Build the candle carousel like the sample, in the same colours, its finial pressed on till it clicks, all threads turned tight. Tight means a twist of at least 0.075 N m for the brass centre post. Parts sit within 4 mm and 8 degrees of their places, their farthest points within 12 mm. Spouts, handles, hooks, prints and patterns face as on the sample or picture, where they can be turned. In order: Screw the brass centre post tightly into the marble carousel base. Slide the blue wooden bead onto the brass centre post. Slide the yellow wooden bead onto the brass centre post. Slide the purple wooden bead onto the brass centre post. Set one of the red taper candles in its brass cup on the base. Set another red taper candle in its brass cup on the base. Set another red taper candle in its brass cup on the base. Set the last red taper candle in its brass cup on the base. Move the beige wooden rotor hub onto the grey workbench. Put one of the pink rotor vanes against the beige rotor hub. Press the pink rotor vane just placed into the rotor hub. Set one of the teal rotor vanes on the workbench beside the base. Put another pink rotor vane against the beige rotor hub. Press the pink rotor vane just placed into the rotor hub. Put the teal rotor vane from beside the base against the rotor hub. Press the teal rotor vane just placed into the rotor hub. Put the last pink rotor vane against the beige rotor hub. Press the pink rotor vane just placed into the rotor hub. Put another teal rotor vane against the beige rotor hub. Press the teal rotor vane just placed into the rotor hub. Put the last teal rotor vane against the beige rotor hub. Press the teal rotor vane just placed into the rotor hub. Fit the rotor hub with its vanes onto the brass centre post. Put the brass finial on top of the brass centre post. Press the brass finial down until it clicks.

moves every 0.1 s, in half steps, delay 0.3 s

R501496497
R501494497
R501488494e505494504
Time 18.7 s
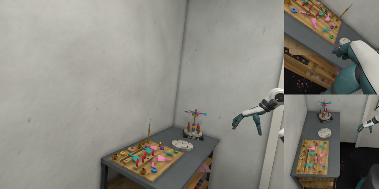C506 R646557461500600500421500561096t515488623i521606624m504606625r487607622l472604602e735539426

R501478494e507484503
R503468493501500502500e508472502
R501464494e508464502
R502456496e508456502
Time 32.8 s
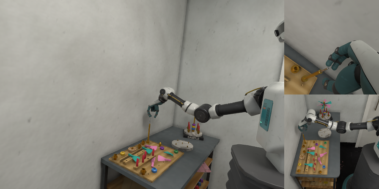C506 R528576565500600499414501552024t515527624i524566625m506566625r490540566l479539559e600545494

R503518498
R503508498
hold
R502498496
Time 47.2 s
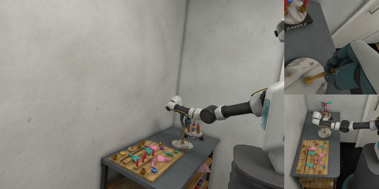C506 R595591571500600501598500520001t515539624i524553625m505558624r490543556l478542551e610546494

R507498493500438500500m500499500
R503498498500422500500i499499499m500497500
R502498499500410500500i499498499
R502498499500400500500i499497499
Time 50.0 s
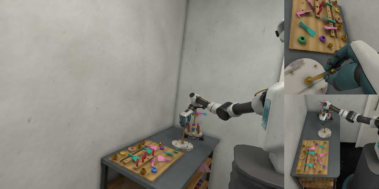C506 R596591571500600499409499458002t517538624i523554624m507557624r490540561l479540555e641543509

R499496496503554501500r500501498l500501498
R501496497500562500500
R501496497500572500500t499514495i500498499m500494498
R499496496500578500500t498511496i500499499m500495498r500501499l500501499
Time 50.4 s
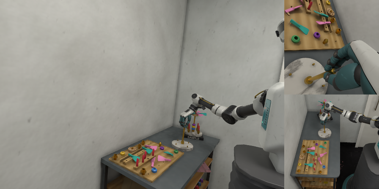C506 R596591571500600500403500478002t517539624i523554624m506557624r490540559l479539553e653548507

R498496497501576502500
R498496497501576502500i499498499m500494497r499501499l500501499
R499496498500580500500t499514495i499496499m500492497r499501499
R499496498498586501500t499512495i499497499m500493496
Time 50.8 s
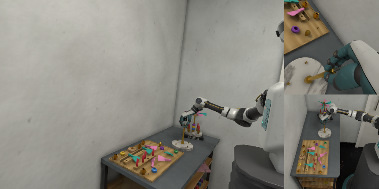C506 R596591570501600500404501526002t517539624i523555624m506558625r490541557l479541551e671550505

R499496498500594500500t499510496m500493497r500501499
R502496499500598500500
R502496499500602500500t498511496r500501500
R502496499501604497500t498510496
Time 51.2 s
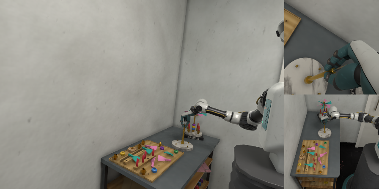C506 R596591570500600500434500575002t517540624i523555624m506559625r490542556l478542551e674555501

R503496498501604497500
R505496497501604497500t498511496
R506496498501604497500t499512496i499496499m500492497
R507496496501600497500t499514495i499495499m499491496
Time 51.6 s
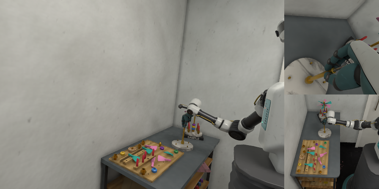C506 R595591570499600500500500600003t517539624i523555624m506559625r490543556l478542551e653569493

R507494496499594498500t499517493i499494498m499490495
R507494496499580498500
R507496496499566498500t499517493i499494497m500490495
R507496496499560498500t499516494i499494498m500490496
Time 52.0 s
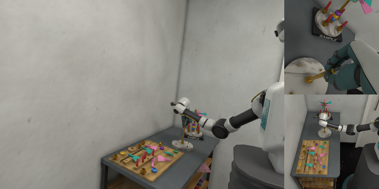C506 R595591571499600500569500573003t517539624i523555625m506558625r490543556l478542551e627565490

R507496493500546500500t499508497i499497499m500495498
R507496493500526500500t500499500i500501500m499500500
R507496493500498500500t500498500i500503500m499502500
R507496496500468500500t500498500m500503500
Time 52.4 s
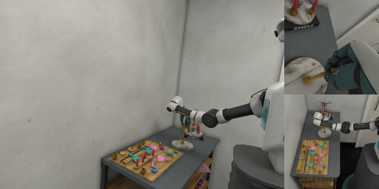C506 R595591571500600500596500529002t517540624i524554624m506558625r490543556l478542551e612550493

R508498495500450500500m500502500
R507498496500444500500m500499500
R505498497500432500500
R503498498498416501500i499498499
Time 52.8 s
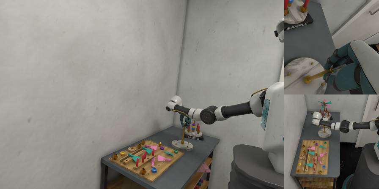C506 R595591571500600500596500527007t517537624i524558625m505560625r490543556l478542551e612550493

R503498498500404500500t500501499
R502498499500398500500
R501496497500398500500i499497499
R501496497501398502500t499502500
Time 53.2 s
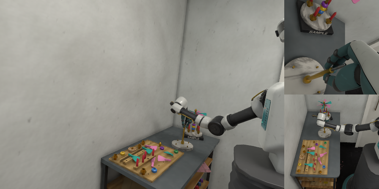C506 R596591570500600500572500570008t517536624i524559625m505559625r490543556l478542551e626564490

R501496497499396503500t499502500
R501496497498396501500
R501494497498398501500i499496500
R501494497499402503500
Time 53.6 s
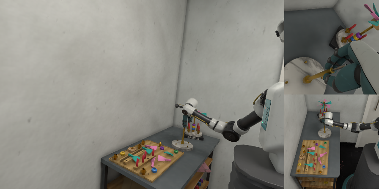C506 R596591570501600500506500600008t517536623i523558624m505559625r490543556l478542551e650569492

R501494497499408503500
R502494499499416503500i500497499
R502496499499422503500t500499500i500497498
R500496500498426501500
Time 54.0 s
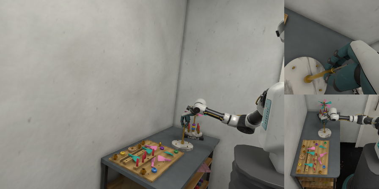C506 R596591570501600500436501577006t516537624i523557625m505559625r490543556l478542551e672557500

R500496500498426501500
R499494498500424500500t499502501i500497501m501501500r500497510l501497509
R501494497501432502500i501501501
R501496497501440502500t499505499i500501500m501498499r500498508
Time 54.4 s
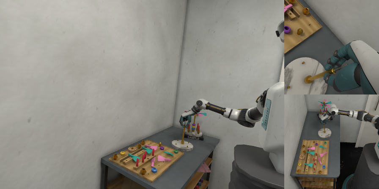C506 R596591570501600500404501530006t516537624i523556624m505559625r490543556l478542551e671550504

R501498497500446500500t500512495i499498498m500494498r500501500l500501500
R499496496502452499500t501518492i498494497m499491496r500500497l501500497
R498496494502470499500t500516493r500500497l501500497
R498494494t500517493i499494498m500491497r500500497l501501497
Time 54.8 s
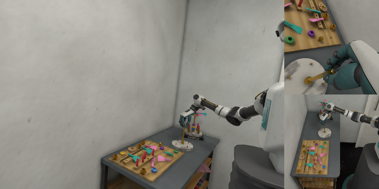C506 R596591571500600500402499480006t516537625i524556625m506560625r490540565l479538559e654548507

R498494494m500493497r500500497l501501498
Rt499517493l500500498
R499494496502506499500r500501497l500500498
R499494496502524499500
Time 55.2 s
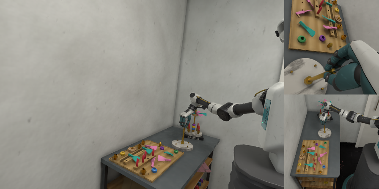C506 R596591571500600499409499458002t517539624i523554624m506557624r490540562l479539556e643543508

R499496496500544500500
R499494496500554500500t498517493m500493497r500501498l500501498
R501494497500558500500
R501496497500566500500
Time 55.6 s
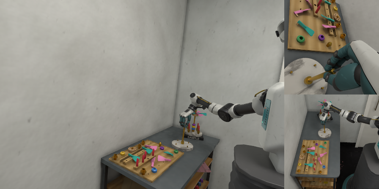C506 R596591571500600500407500464002t518538624i523554624m506557624r490541559l479540553e646545508

R501496497502576499500m500492496r499501499l500501499
R499496496503578501500
R501496497501578502500
R501494497498576501500
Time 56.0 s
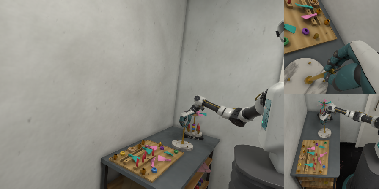C506 R596591570500600499400500506002t517539624i523554624m506557625r490542557l479541551e664550506

R499496498498582501500m499489496
R499496498500590500500
R502496499502596499500
R502496499502600499500
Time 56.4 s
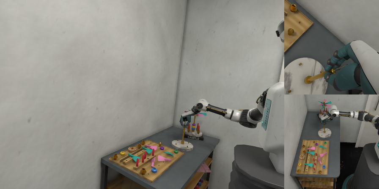C506 R596591570500600500418500558002t516539623i523554624m507559625r490543556l478541551e675551503

R504496499499602498500
R504494499499602498500
R505494497501604497500
R505496497501604497500
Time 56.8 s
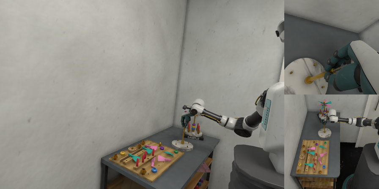C506 R595591570499600500473500596002t516539623i523554624m506558625r489543556l478541551e662565496

R507496496501600497500
R507494496501598497500
R507494496499588498500
R507496496499572498500
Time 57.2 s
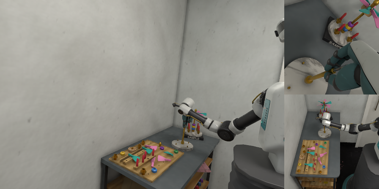C506 R595591571499600500547501588002t516539623i523554624m506558625r489543556l478541551e635569490

R507496496500562500500t499516494m499489494
R506496494500554500500t499511496i499497499m500492496
R507496493500538500500t500503499i500499500m500498499
R507496493500514500500t500499500i500501500m500502501
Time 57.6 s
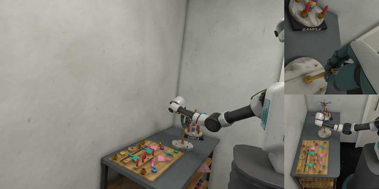C506 R595591571500600500590500544002t516539623i523554624m506558625r489543556l478541551e617556492

R506496494500482500500t500498500i500502500m500503501
R506496494500458500500m500502500
R507498493500446500500
R507498496498438501500
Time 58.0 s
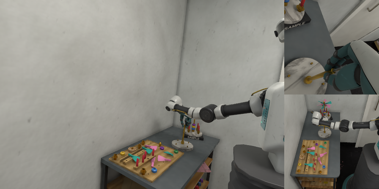C506 R595591571500600501598500518004t517538624i523554624m506558625r489543556l478541551e610546494

R503498498498422501500i499498499
R503498498500408500500t499501499
R503498498500398500500i499497498
R502498499500394500500i499496498
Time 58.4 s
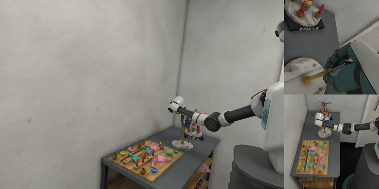C506 R596591570500600500586500550009t517536624i524558625m506560625r489543556l478541551e619559491

R501496497500394500500
R501496497501396502500t499499501i500502501m500499500r501498510l501498509
R501496497501394502500t499505499i500500501m500496498r501498508l501498508
R499496496499396503500t500511496i500497499m500494497r500499504l501499504
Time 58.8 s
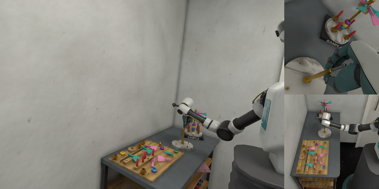C506 R596591570500600500533500594009t516536623i523558624m506560625r489543556l478541551e640570491

R499494496498400501500t501513496i500494498m500493497r500500497l500500498
R501494497499404503500t500505499i500497499m500497500r500500497
R499492498499410503500t499501500m500498500r500500497l500500498
R498492497499420503500t499500500i499499500m500499500r500500497l501501498
